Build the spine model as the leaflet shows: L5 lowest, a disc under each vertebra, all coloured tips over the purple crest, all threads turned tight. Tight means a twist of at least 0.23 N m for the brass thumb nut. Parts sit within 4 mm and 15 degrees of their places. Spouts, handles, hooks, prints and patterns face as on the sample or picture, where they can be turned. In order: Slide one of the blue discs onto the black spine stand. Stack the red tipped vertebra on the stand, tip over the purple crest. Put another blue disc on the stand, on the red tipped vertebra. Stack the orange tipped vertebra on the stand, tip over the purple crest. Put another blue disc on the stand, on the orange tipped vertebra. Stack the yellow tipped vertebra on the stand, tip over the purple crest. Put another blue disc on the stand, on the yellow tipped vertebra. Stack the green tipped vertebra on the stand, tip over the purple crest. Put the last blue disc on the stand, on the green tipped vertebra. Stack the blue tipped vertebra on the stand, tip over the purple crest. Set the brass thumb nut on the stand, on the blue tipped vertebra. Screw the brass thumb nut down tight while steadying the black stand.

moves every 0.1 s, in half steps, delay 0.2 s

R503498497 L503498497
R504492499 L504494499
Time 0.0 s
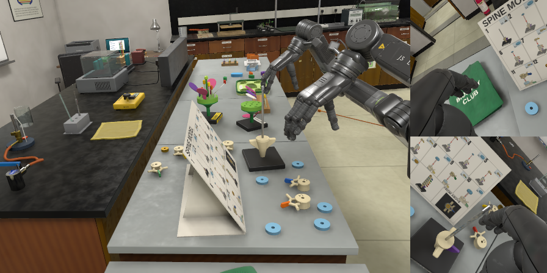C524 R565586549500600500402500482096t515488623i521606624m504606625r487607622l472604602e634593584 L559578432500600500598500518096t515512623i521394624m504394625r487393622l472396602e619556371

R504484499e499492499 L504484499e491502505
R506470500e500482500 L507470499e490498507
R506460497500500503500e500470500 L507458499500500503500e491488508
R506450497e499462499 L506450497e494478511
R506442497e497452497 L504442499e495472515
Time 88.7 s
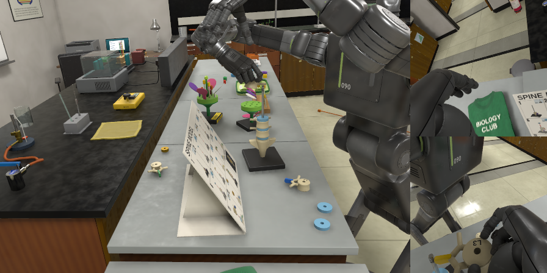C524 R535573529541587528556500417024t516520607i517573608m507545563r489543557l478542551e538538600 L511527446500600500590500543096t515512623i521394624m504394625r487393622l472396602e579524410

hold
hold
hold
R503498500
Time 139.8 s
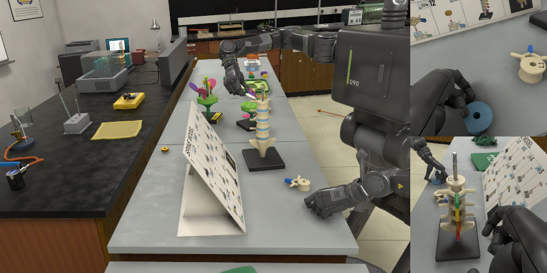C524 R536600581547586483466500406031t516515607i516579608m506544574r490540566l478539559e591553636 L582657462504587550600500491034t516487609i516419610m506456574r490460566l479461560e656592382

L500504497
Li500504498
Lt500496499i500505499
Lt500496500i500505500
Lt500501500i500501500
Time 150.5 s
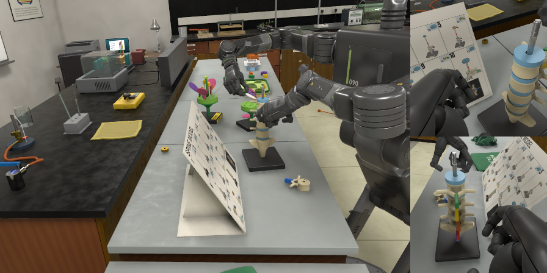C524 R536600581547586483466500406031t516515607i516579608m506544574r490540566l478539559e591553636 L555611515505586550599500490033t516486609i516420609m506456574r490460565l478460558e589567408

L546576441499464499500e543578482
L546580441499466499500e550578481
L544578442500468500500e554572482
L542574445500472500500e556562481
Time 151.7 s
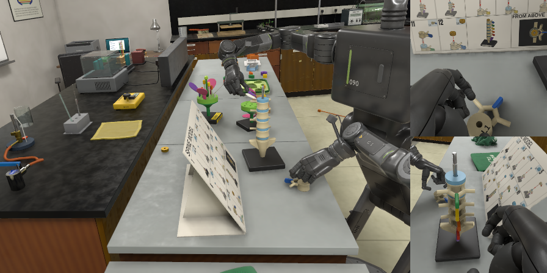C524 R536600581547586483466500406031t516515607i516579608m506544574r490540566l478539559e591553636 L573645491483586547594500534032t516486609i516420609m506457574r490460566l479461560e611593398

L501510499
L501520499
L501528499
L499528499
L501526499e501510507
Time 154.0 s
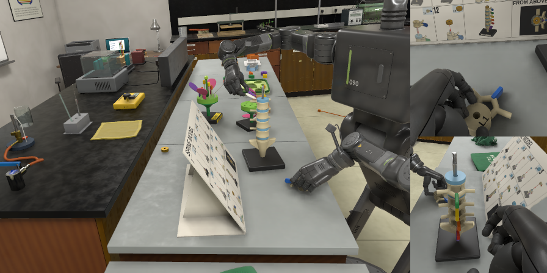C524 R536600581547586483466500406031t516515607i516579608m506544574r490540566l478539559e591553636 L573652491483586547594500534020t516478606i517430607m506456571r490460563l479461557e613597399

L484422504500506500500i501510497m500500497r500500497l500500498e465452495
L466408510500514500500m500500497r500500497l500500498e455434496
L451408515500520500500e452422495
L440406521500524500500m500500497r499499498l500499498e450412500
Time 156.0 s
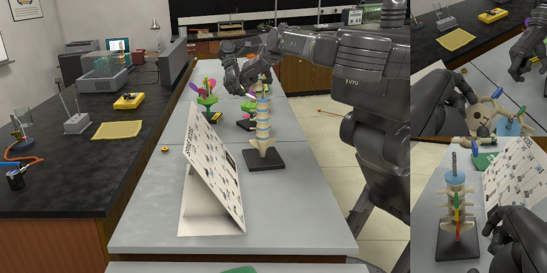C524 R536600581547586483466500406031t516515607i516579608m506544574r490540566l478539559e591553636 L540574537521587545591500458020t517478607i517430608m506455562r490457556l478458551e580535428

hold
hold
hold
hold
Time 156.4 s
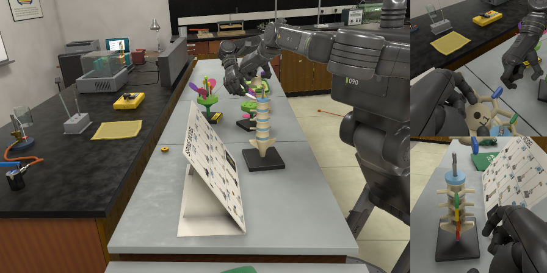C524 R536600581547586483466500406031t516515607i516579608m506544574r490540566l478539559e591553636 L540572538522586546591500458020t517478607i517430608m506455562r490457556l478458551e579535430

L514502512e500490514
L527504524
L536504530
L532502525
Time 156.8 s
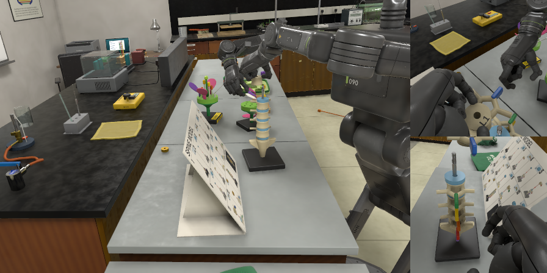C524 R536600581548586483466500406031t516515607i516579608m506544574r490540566l478539559e591554636 L543573540522586546591500458020t517478607i517430608m506455562r490457556l478458551e579534432

L519508515
L507510504
L501512499
L502514496
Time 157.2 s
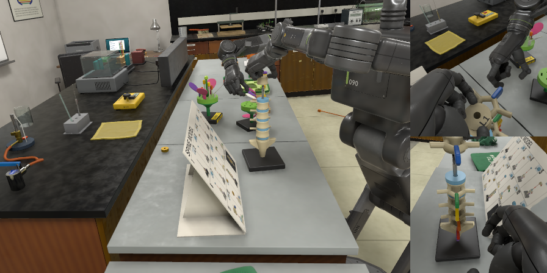C524 R536600581547586483466500406031t516515607i516579608m506544574r490540566l478539559e591554636 L547575544521586546591500458020t517478607i517430608m506455562r490457556l478458551e578533434

L502518496
L500522497
L500520500
L501518499
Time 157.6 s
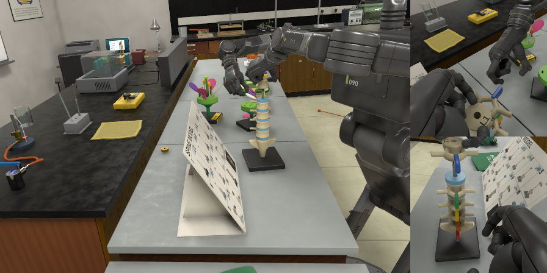C524 R536600581547586483466500406031t516515607i516579608m506544574r490540566l478539559e591554636 L547579544522586546591500458020t517478607i517431608m506455562r490457556l478458551e578535434

L501514499
L500510497
L501504499
hold
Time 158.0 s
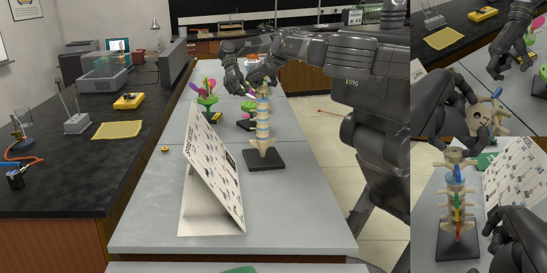C524 R536600581547586483466500406031t516515607i516579608m506544574r490540566l478539559e591554636 L547582544522586546591500458020t517478607i517431608m506455562r490457556l478458551e578537434

hold
hold
L499512499500502500500e498500507
Re500492500 L499524499e497508506
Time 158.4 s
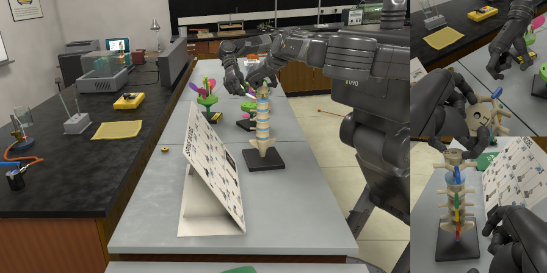C524 R536600581547586483466500406031t516515607i516579608m506544574r490540566l478539559e591554636 L547582544522586546591500458020t517478607i517431608m506455562r490457556l478458551e577537434

L499528499e494522505
L500526500e494530503
L500516500e496522504
hold
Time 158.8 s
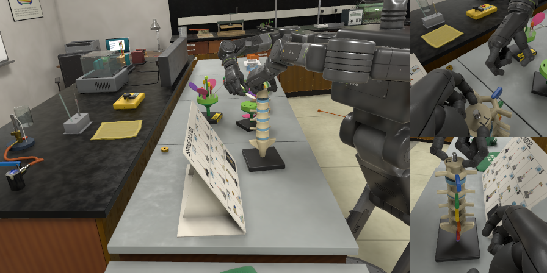C524 R536600581547586483466500406031t516515607i516579608m506544574r490540566l478539559e591553636 L547587544522586545590500457020t517478607i517431608m506455562r490457556l478458551e577541434

L501502499499502501500t499491496
hold
L500502500500500500500
Rt500502500i500498500 Lt500495499i501505499
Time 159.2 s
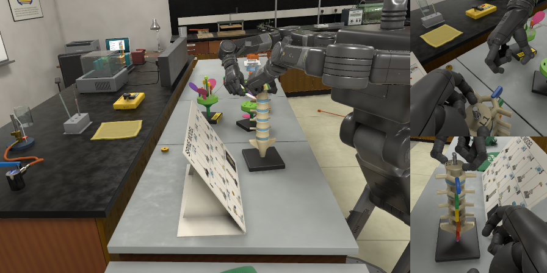C524 R536600581547586483466500406031t516515607i516579608m506544574r490540566l478539559e591553636 L547588544522587545590500456020t517478607i517431608m506455562r490457556l478458551e577542434

Rt500505499i500495499m500500499r500500499l500500499 L499500499t501500500i500501500
Rt500502500i500498500m500499500r500501500l501500500 Lt500501500i500499500
Ri500501500r500500501 L500498500t500502500i500498500
R493502498501502501500m500500501r500500501l500500501 L499490496t499502500i500497500
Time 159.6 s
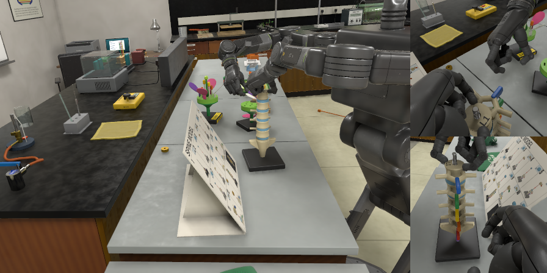C524 R536600581547586483466500406026t516518607i516575607m506544574r490540565l479539559e591553636 L547588544522586545590500457022t518479607i517430608m506455562r490457556l478458551e577542434

R477510496503506503500 L498478489t498503500i499497500
R455520496503512506500 L488468467t498506502i499493500m500501504r500501504l500501503
R432532492503520509500 L478462438t499503500m500501506
R414540490505528512500 L480466412m500500506r500502507l500502506
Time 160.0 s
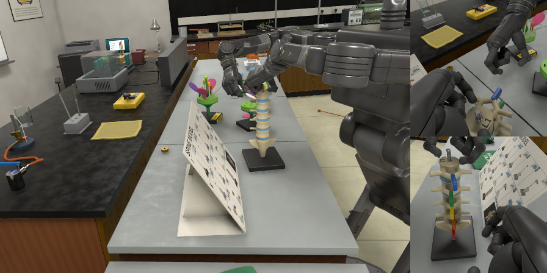C524 R531602581545587482462500407028t516517607i516577608m506544574r490540566l478539560e589553635 L546585542522586545590500457028t516484608i516426608m506456563r490458557l478459552e577540432

R404544491509534513500 L499478394500498500500m500500506
R405546492511536515500 L522490386m500500506r500499503l500500503e547496404
R410544494511536515500 L535492385500498500500r500500502l501500502
R412542494512538516500 L541494388500498500500r500500502
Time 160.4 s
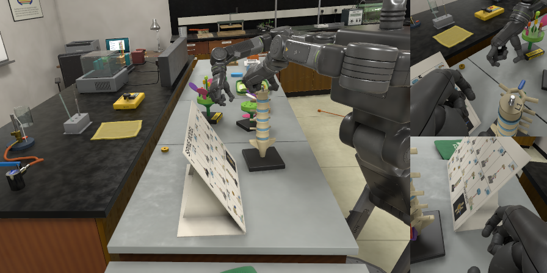C524 R510613579532592478441501419028t516517607i516577608m506544575r490540566l478539560e580553633 L546580519521586546591500458031t516485607i516422608m506456573r490459563l478460558e585540415

R415540494512538516500 L542496390499496499500
R417540496514538515500 L541496388499496499500r500501501l500500501e578508414
R418538494514538512500 L541496388r500501501e585506421
R417538493514538512500 L541496388500498500500e595512423
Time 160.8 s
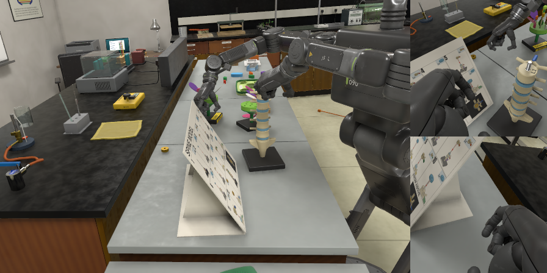C524 R492622579518596480422501437028t516517607i516577608m506544575r490540566l478539560e572554629 L554579497519587546592500461031t516485607i516422608m506456574r490460566l479461559e600541395

R417540493515538510500 L541496388500496500500e599516433
R417540493515538510500 L541496388e604522439
R414542493517538509500 L541496388500496497500e606518450
R407542494517536509500e424510442 L541496388
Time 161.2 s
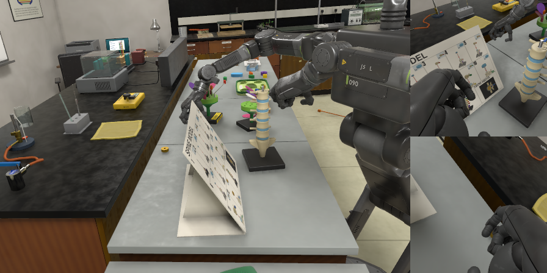C524 R474631578507599486408501460028t516517607i516577608m506544575r490540566l478539560e562556623 L562578474518587547593501463031t516485607i516422608m506456574r490460566l479461559e621545381

R400546492518536508500 L541496388499496499500
R400546492517534506500 L538494391
R410558491515532505500 L536498395500498500500
R428552496511524503500 L531496413
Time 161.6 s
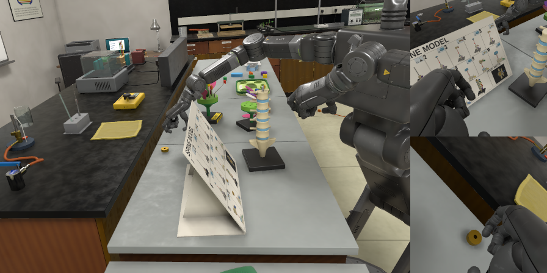C524 R454641577502600496401501483028t516517607i516577608m506544575r490540566l478539560e546559609 L570578452517587547594500465031t516485607i516422608m506456574r490460566l479461559e643548373

R452544498 L523496437
R476528501 L515498464
R490512501 L508498485
hold
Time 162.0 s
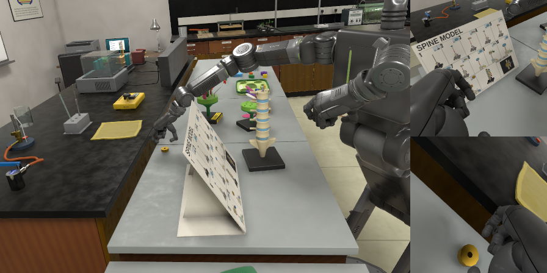C524 R445649576501600499400501491028t516517607i516577608m506544575r490540566l478539560e538567596 L573578441517586548594500466031t516485607i516422608m506456574r490460566l479461559e656551372

hold
hold
L503498500500498500500
hold
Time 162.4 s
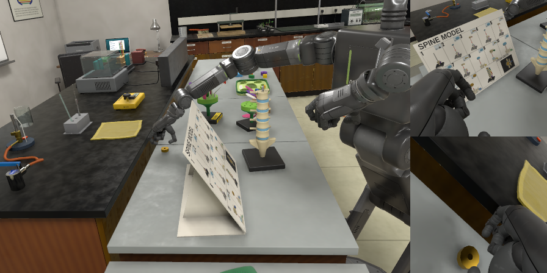C524 R445649576500600500400500491028t516517607i516577608m506544575r490540566l478539560e537567595 L573578440517586547594500465031t516485607i516422608m506456574r490460566l479461559e656551372

R503496500
R504494502
hold
hold
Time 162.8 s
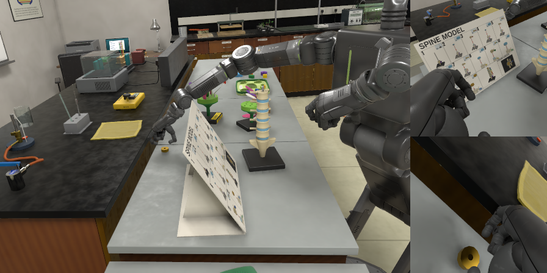C524 R445649576500600500400500491028t516517607i516577608m506544575r490540566l478539560e537567595 L573578440517586547594500466031t516485607i516422608m506456574r490460566l479461559e656551372

hold
R501508501
R503518503
R504526502
R504526502
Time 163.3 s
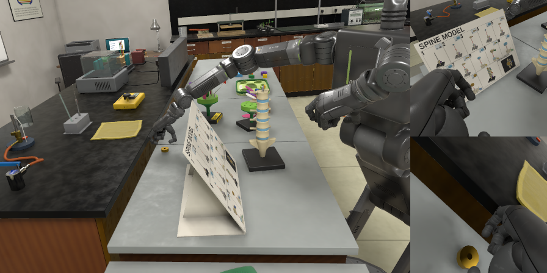C524 R445650577500600500400500491028t516517607i516577608m506544575r490540566l478539560e537568595 L573578440517586547594500466031t516485607i516422608m506456574r490460566l479461559e656551372

R504524502
R504520502
R503510500
hold
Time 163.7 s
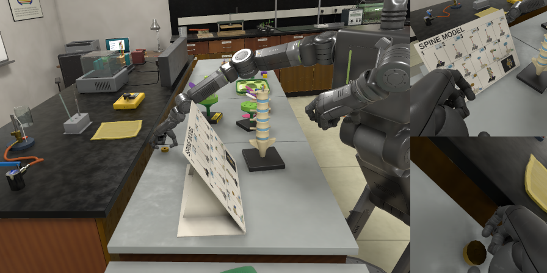C524 R445656577500600500400500491028t516517607i516577608m506544575r490540566l478539560e537572593 L573578440517586547594500466031t516485607i516422608m506456574r490460566l479461559e656551372

hold
hold
R501496499501502501500t501506499i500495500
hold
Ri501495500
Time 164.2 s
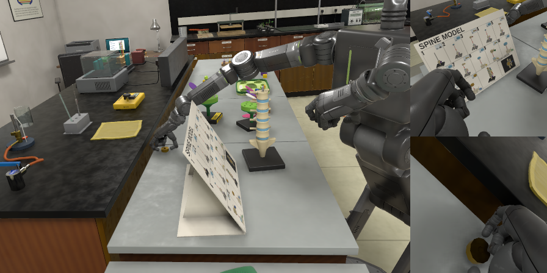C524 R445657577500600500400500491026t516519607i516576608m506544575r490540566l478539560e537572593 L573578440517586547594500466031t516485607i516422608m506456574r490460566l479461559e656551372

Ri501495500
R503498500500498500500i500495500
Ri500495500
Rt500499500i500498500
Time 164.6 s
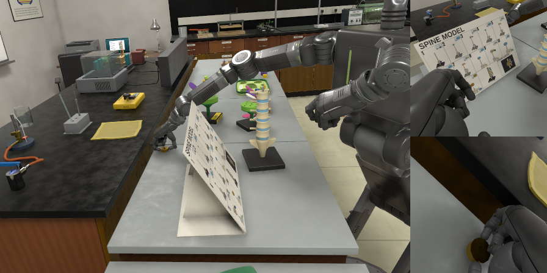C524 R445657577500600500400500491019t517523606i517570608m506544575r490540566l478539560e537572593 L573578440517586547594500466031t516485607i516422608m506456574r490460566l479461559e656551372

Rt500503499i501496498m500500497r500500498l501500498
Rt500506498i501494497r500500497
R501494501m500500497r500500497l501500497
R501480501t501508498i501492498m500500497r500500497
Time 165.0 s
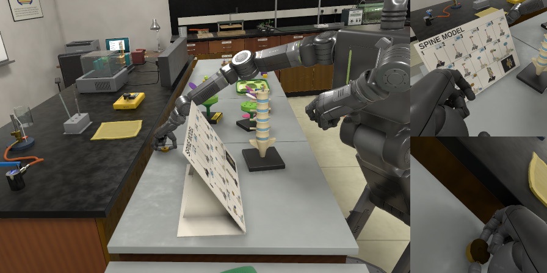C524 R445657577500600500400500491017t516524606i517568607m507544572r490540565l479539558e537572593 L573578440517586547594500466031t516485607i516422608m506456574r490460566l479461559e656551372

R503462500m500500497r500500497l501500497
R514436500500494500500m500500497r500500497
R530416500500486500500m500500497r500500497l500500498e522444556
R552406503500474500500m500500497r500500497l500500498
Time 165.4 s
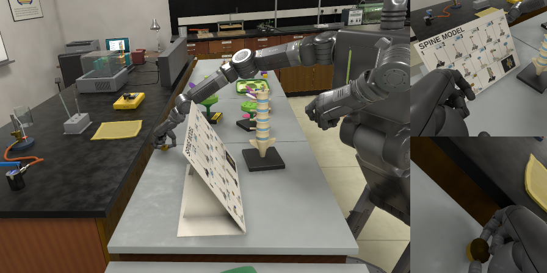C524 R445653577500600500400500490016t517524606i517568608m507544569r490540561l479539555e538568597 L573578440517586547594500466031t516485607i516422608m506456574r490460566l479461559e656551372

R572410501499466499500
R584414499499458499500m500500497r500501498l500501498
R588418492499454499500
R591420486500450500500
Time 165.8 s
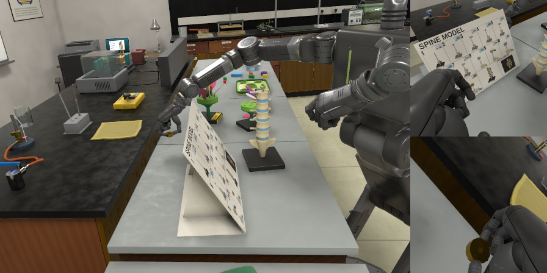C524 R456635578500600500404500472016t517524607i517568608m507544566r490540558l479539553e549558613 L573578440517586547594500466031t516485607i516422608m506456574r490460566l479461559e656550372

R591422481500448500500m500501499r499501499l500501499
R591424475499444499500
R592428469499442499500
R590430462499442499500r500501499l500501499
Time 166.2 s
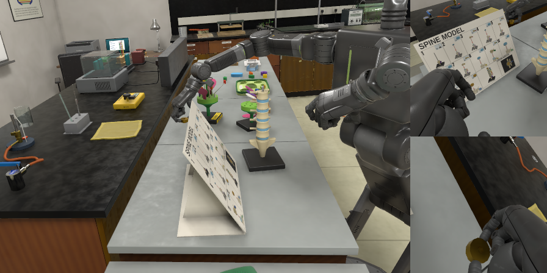C524 R474620575499600501419500441017t517524607i517568608m507544563r490541557l478541551e563554624 L574578440517586547594500466031t516485607i516422608m506456574r490460566l479461559e656550372

R591432456500442497500
R591434451500440497500
R588438448499440499500
R588440445499442499500
